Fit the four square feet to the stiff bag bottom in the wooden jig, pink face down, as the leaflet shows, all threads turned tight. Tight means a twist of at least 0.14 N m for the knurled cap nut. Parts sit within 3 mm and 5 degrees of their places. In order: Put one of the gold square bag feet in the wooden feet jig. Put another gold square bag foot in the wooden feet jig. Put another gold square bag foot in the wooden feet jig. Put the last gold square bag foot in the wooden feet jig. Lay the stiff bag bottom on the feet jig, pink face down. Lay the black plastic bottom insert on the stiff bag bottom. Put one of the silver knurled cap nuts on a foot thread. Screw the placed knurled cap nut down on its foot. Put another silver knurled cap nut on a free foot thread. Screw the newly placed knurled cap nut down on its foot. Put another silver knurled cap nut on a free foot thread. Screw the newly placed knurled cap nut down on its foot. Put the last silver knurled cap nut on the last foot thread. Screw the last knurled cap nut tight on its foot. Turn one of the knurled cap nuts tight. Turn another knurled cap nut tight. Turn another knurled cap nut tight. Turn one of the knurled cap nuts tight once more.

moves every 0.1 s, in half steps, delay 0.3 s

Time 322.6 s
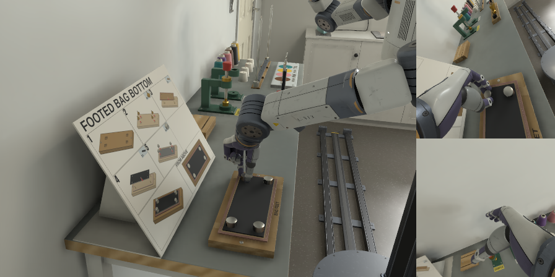C526 R527514598447557437429511570096t515488623i521606624m504606625r487607622l472604602e621547635 L524619448500600500512500401014t516469624i524440626m506439626r490460564l479461558e582534381

L503500500500530500500t501477491m500513494r500500497
L501498498500530500500t501478492i497513496m501511495r500500497l500500498
L500500500500530500500t500479492l500500498
L501500498500530500500t498480492i497513495m500511495r499499497l500500498
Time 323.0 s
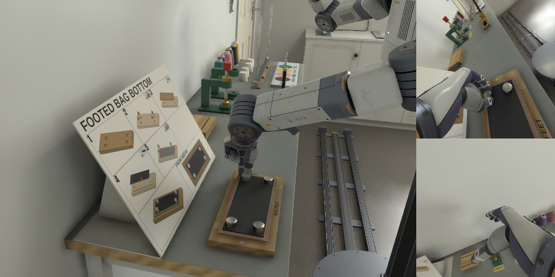C526 R527514598447557437429511570096t515488623i521606624m504606625r487607622l472604602e621547635 L524619448500600500494500400012t517468624i524441626m505441625r491460561l479460555e580535383

L501500498500530500500t496481493i498512495m500510496l500499498e482496519
L501500498498530499500t495482493m500509496
L502498497498530499500t494482494r500499499l500499499
L504500498498530499500t494481493m500508496r500498499l500499499
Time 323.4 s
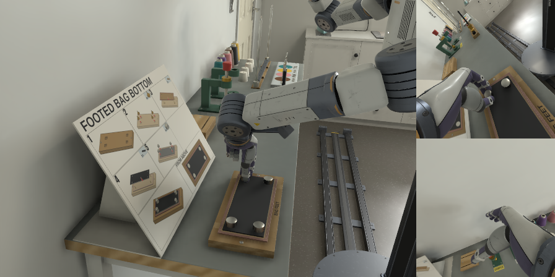C526 R527514598447557437429511570096t515488623i521606624m504606625r487607622l472604602e621547635 L523619448500600501473501404013t520468624i524440626m506441625r490459558l479460552e577537387

L504500498500524500500t494480493
hold
hold
hold
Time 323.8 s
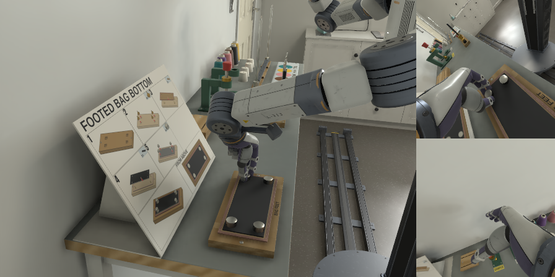C526 R527514599447557437429511570096t515488623i521606624m504606625r487607622l472604602e621547635 L523619448500600501454500411013t519469624i525439626m506443625r490458556l478459551e573537391

L505500497498466499500t499490497i498507498m500503499
L505500497498430499500t503500500i500499500m500499500
L504498495500414500500t503502500i500497500m500498500e548478443
L502498497500418500500t504504500i500495500m500496500
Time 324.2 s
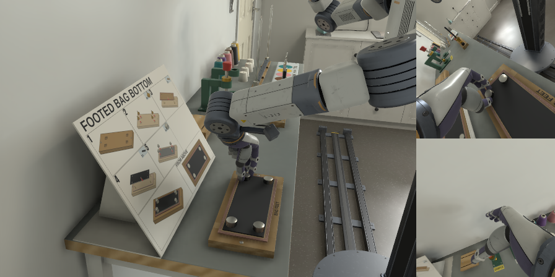C526 R527514599447557437429511570096t515488623i521606624m504606625r487607622l472604602e621547635 L523619448500600501453501412012t514468624i525439626m506443625r490457556l478458551e572538392

L503498500500444500500t503507500i500492500m500492499r500501502l500501501
L502500501500474500500t500506500i499494500m500492499r500503503l500502505
Lt499502500i499497500m500493499r500502506l500501504
Lt499499500m500498500r500501504l501502504
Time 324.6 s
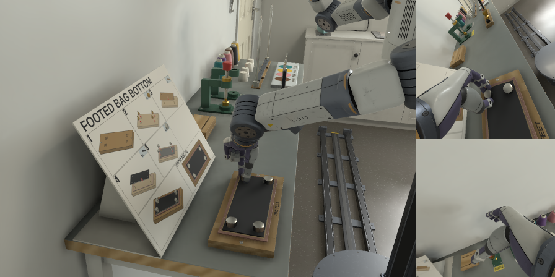C526 R528514598447557437429511570096t515488623i521606624m504606625r487607622l472604602e621547635 L523619447500600500507500400020t516472624i525436626m507438626r490457556l478458551e581534383

Ll501501504
Lr500500502l501501504
Lm500501500r500500502
Lr500500502
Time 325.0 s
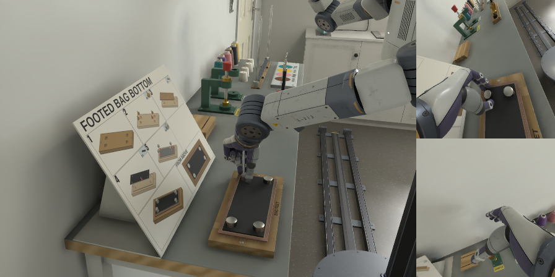C526 R527514598447557437429511570096t515488623i521606624m504606625r487607622l472604602e621547635 L523619448500600500513500401029t515475624i524431626m507431625r490460561l478461556e582534381

Lr500500502l500500501
Lt500489500i500507499m500511500r500500503
hold
Lt500493500m500505500
Lt500502499i499504500m500500499
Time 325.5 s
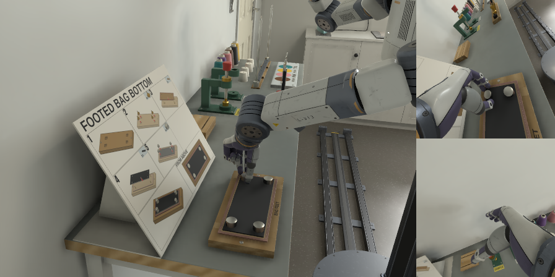C526 R527514598447557437429511570096t515488623i521606624m504606625r487607622l472604602e621547635 L523619448500600500513500401027t515474624i524432626m506432625r490460564l479461559e582534381

L502500501i499502500
Lt501486496i499504499m499508497r500500499l500500499
L500500500500508500500t502475492i499507497m499512496r500500497l501500497
L501500498500518500500t502476493m499511497
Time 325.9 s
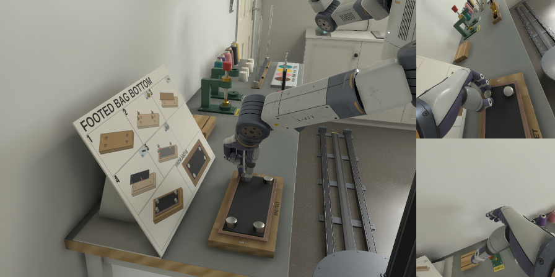C526 R528514598447557437429511570096t515488623i521606624m504606625r487607622l472604602e621547635 L523619448500600500513500401018t515471625i524438625m507437625r490460566l478461559e582534381

L500500500500526500500t502476492i498508497m500512496r500500497l501499497
L499500502500530500500i498509497m500513495r500500497l501499497
L500500503500530500500t501478492m500513494r500500497
L502500501500530500500t501476491i499510497r500500497l500500498
